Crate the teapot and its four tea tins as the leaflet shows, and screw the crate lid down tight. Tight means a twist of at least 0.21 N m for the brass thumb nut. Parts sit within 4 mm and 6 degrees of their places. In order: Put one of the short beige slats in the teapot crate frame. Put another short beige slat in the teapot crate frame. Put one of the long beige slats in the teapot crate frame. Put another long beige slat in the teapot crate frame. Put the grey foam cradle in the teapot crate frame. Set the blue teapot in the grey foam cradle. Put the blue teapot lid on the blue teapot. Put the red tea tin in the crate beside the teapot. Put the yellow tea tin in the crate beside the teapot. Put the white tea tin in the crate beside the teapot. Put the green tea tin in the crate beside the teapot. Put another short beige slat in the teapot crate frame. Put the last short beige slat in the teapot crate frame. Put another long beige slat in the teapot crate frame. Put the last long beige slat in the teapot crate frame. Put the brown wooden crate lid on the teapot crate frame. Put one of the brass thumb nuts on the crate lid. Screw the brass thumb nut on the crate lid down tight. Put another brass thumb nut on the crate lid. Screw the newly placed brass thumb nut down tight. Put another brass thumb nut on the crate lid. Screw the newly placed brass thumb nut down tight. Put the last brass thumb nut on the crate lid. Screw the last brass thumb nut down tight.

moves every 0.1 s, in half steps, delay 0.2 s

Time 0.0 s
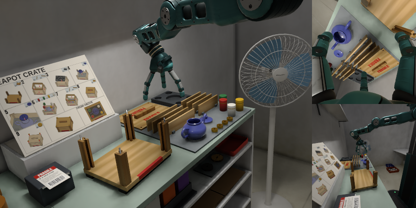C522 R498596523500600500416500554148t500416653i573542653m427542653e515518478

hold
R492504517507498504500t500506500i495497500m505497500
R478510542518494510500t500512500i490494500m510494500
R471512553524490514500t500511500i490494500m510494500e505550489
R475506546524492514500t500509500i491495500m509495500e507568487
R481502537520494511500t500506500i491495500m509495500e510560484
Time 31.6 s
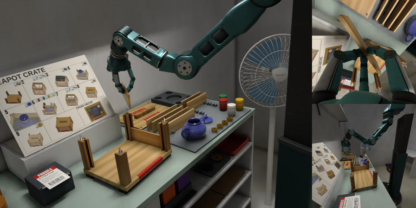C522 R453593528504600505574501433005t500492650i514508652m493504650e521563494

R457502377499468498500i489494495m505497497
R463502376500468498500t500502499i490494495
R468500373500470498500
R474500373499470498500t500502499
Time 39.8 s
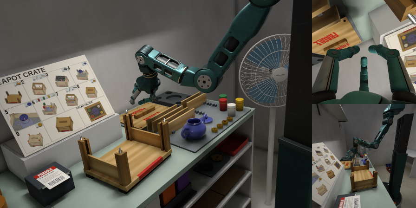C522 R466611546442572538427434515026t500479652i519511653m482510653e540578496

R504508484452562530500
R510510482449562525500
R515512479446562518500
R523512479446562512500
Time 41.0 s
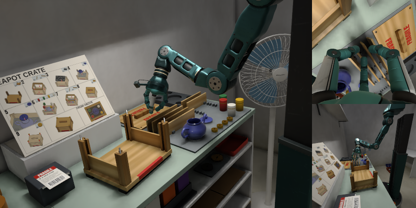C522 R489620536478596515538495592026t500479652i519511653m482510653e554583500

R589524523475574474500
R572522535482578481500
R548518548492580492500
R530520548499566498500
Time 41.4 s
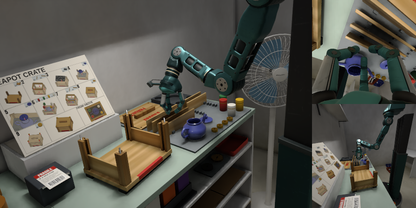C522 R508625541499600501580501560026t500479652i519511653m482510653e561585501

R517528535500544500500
R509526516500524500500
R503514505
hold
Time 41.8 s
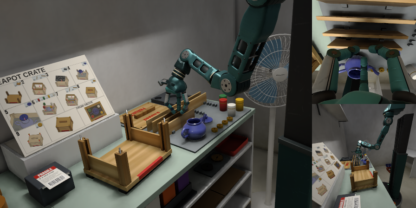C522 R513630548500600499596501529026t500479652i519511653m482510653e565586500

R500500500
hold
R500508502
R500524502
R498536501502500499500
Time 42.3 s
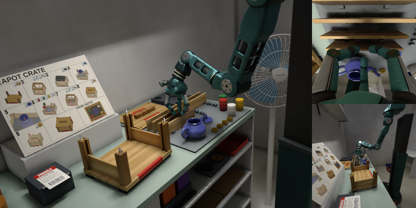C522 R513630549500600500596500528026t500479652i519511653m482510653e565586499

R498540501
R498530500
R500514500500498500500
hold
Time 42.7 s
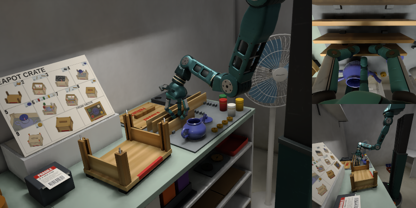C522 R512637549501600501596499528026t500479652i519511653m482510653e565586499

hold
hold
Rt500504500i495497499m505497499
hold
Rt500504500i495497500m505497500
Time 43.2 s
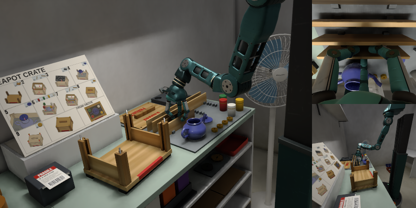C522 R512638549501600501596499529026t500479652i519511653m482510653e565586499

Rt500504500i496498500m503498500
Rt500503499i496498498m504497498
Rt500513493i483490489m517490489
Rt500522487i473485479m528484479
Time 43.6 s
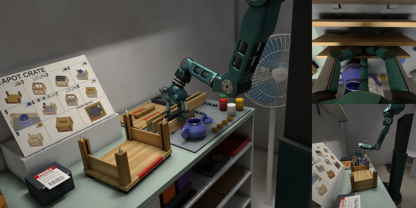C522 R512638549500600501596499529014t500485652i513507652m487508653e565586499

Rt500521487i474485479m528484477
Rt500515490i478487482m529483478
Rt500513491i479488483m528484478
R500488500t500513492i480488484m528484479
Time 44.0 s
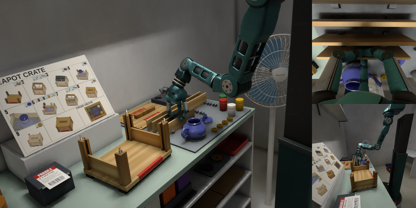C522 R513638549501600501596499529003t500493648i506504648m487508652e565586499

R500470500
R490448491
R472430477
R454420459499498498500
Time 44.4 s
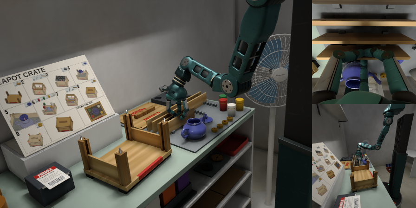C522 R512634549500600501596499529003t500493648i506504648m487508652e565586499

R439422443499496498500
R430432428499496498500t500512492m528484480
R429440418497496497500i481489485
R433446410497496497500
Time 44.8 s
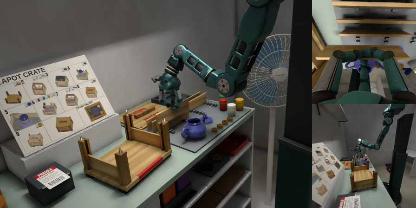C522 R502618539501600501595498531003t500493648i506504648m487508652e558585498

R438454405497496497500
R441458400497496497500
R449460394497496497500
R454460391498496500500
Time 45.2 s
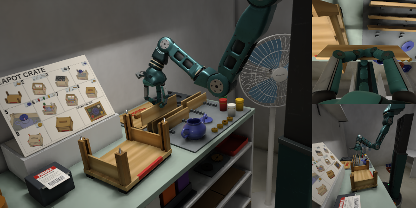C522 R487607517504600499594496534003t500493648i506504648m487508652e549583494

R462462391498496500500
R469462388497496497500
R475462385497496497500
R482472385497496497500
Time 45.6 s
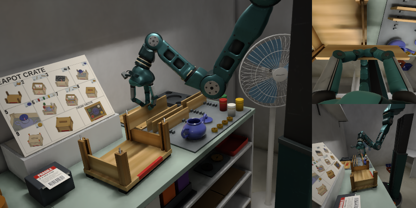C522 R479599497505600498593496536003t500493648i506504648m487508652e541580486

R490486385497496497500
R496510411499496498500
R498530454
R501534488
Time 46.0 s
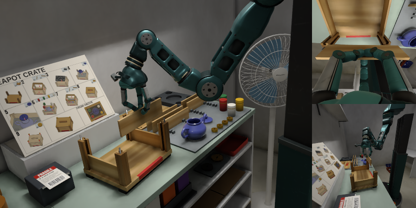C522 R475595473508600496592494539003t500493648i506504648m487508652e537579477

R501518502
hold
hold
hold
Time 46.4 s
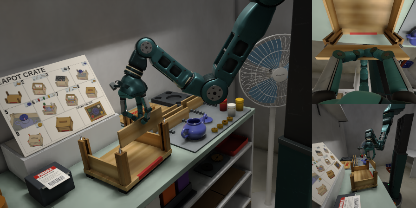C522 R475600470508600496592494539003t500493648i506504648m487508652e540581476

R500502498506498499500
R500504500511496498500
R500506500508496500500
R500508502
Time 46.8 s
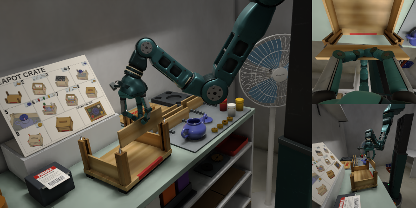C522 R475600470509600500591492540003t500493648i506504648m487508652e540581475

R502510500
R502508499500498500500
R500506498
R497506497498500501500
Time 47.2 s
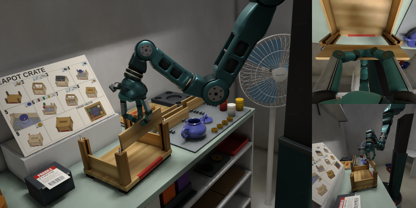C522 R476602470508600502591492541003t500493648i506504648m487508652e541581475

hold
R498502500497500503500
R500502500497502503500
R502504499495502503500
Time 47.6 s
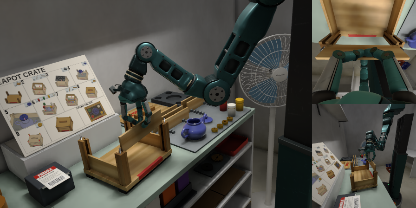C522 R475603469508600501591493542003t500493648i506504648m487508652e542582475

R500504500
R498504501
R498504501
R500506500
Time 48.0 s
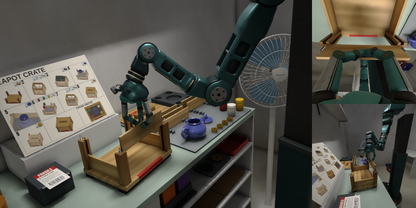C522 R475604469506600498591495541003t500493648i506504648m487508652e543582475

R502504500
hold
hold
R500522500
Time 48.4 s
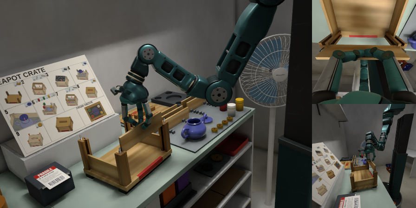C522 R475605470506600498591495541003t500493648i506504648m487508652e543583475

R500544500
R502564500
R502574500
R502582500500500502500
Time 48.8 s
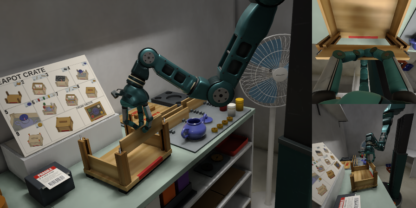C522 R475611470506600498591495541003t500493648i506504648m487508652e547584475

R500578500
R502568500
R500552500
R500530500
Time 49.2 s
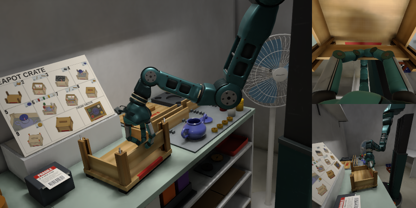C522 R475627470506600498591496541003t500493648i506504648m487508652e552587475

hold
hold
Rm527484480
R500500500t500506496i487493491m521488486
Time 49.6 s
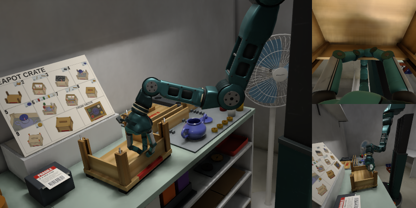C522 R475633470505600498591496541003t500493648i506504648m487508652e553587475

Rt500495502i501500500m507496496
Rt500487504i510506504m497502500
Rt500486505i512507505m495503501
Rt500488504i513507504m495503501
Rt500496502i506504502
Rt500500499i502501500m499501500
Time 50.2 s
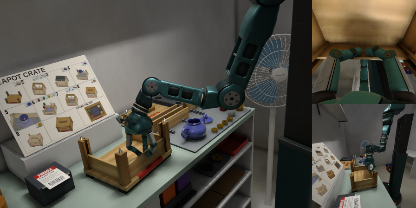C522 R475633470505600498591496541024t500479653i517510653m483510652e553587475

R500496500t500502500i499499500
R500478500t500501500
R501458504
R497444532
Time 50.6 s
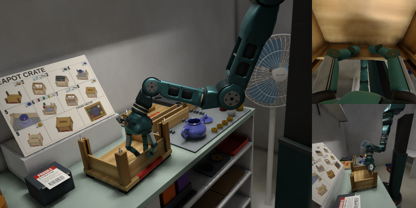C522 R476632470505600498591496541026t500479653i519511653m482511653e553587475

R496440563500502500500
R497452592500504500500
R500468605500504502500
R507482610501504502500
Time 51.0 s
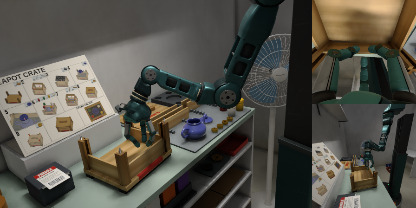C522 R475621478504600498591497540026t500479653i518510653m482511652e549585479

R513490612502506500500
R520500609502506500500
R526508609502504500500
R532514608501504502500
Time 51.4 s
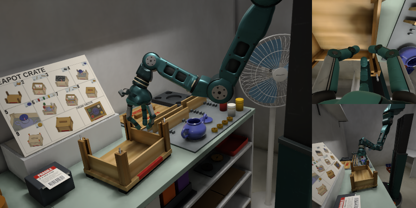C522 R477617504503600498593498536026t500479653i518510653m482511652e548584488

R537518605501504502500
R544520601502504500500
R551520598502506500500
R558520596501506502500
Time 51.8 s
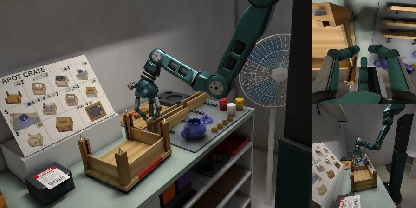C522 R485621527502600499594499534026t500479653i518510653m482511652e551583496

R561518592501504502500
R566518589502504500500
R567520581502504500500
R552528557502504500500
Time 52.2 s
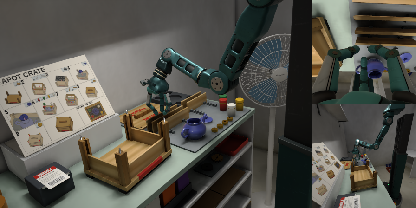C522 R496624544500600499595500531026t500479653i518510653m482511652e556582503

R532532532
R513522513
R503508503500500500500
hold
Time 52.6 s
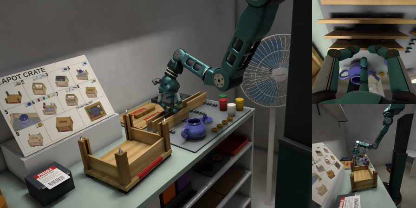C522 R506630555500600499596500529026t500479653i518510653m482511652e560582506

hold
R502516500
R502532500
R502538500
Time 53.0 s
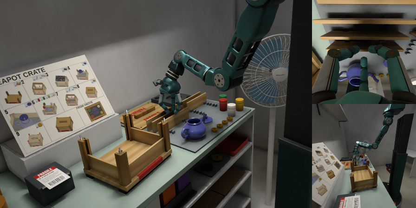C522 R506631555500600500596500529026t500479653i518510653m482511652e560582506

R500534502502502500500
R500520500
R500506500
R500500500
